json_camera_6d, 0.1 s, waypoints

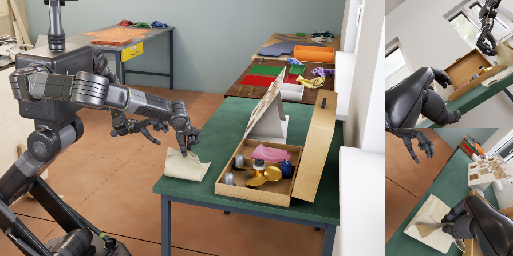R -27 89 1593, 2 92 40, 32 -38 87, 0, tips 14 39 126, 24 50 126, 6 51 126, -10 43 56, -22 42 51. L -133 34 1868, 78 60 -19, -44 74 50, 60, tips 15 -9 124, 24 -84 125, 6 -84 125, -10 -40 66, -21 -40 59. Base. Camera 1556, 2 -93 -36
{"right": {"position": [-0.027, 0.089, 1.593], "rotation": [-0.946, -0.107, 0.307, 0.324, -0.382, 0.866], "gripper": 0.000, "thumb": [0.014, 0.039, 0.126], "index": [0.024, 0.050, 0.126], "middle": [0.006, 0.051, 0.126], "ring": [-0.010, 0.043, 0.056], "little": [-0.022, 0.042, 0.051]}, "left": {"position": [-0.133, 0.034, 1.868], "rotation": [-0.438, 0.311, -0.844, -0.444, 0.741, 0.504], "gripper": 0.060, "thumb": [0.015, -0.009, 0.124], "index": [0.024, -0.084, 0.125], "middle": [0.006, -0.084, 0.125], "ring": [-0.010, -0.040, 0.066], "little": [-0.021, -0.040, 0.059]}, "base": [0.000, 0.000, 0.000]}

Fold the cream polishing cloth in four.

{"right": {"position": [-0.024, 0.089, 1.604], "rotation": [-0.947, -0.112, 0.302, 0.322, -0.307, 0.895], "gripper": 0.000, "thumb": [0.017, 0.058, 0.119], "index": [0.021, 0.040, 0.122], "middle": [0.006, 0.042, 0.122], "ring": [-0.011, 0.043, 0.055], "little": [-0.021, 0.041, 0.051]}, "left": {"position": [-0.133, 0.033, 1.868], "rotation": [-0.439, 0.313, -0.842, -0.445, 0.739, 0.506], "gripper": 0.060, "thumb": [0.015, -0.010, 0.124], "index": [0.024, -0.083, 0.125], "middle": [0.006, -0.084, 0.125], "ring": [-0.010, -0.040, 0.066], "little": [-0.021, -0.039, 0.058]}, "base": [0.000, 0.000, 0.000]}
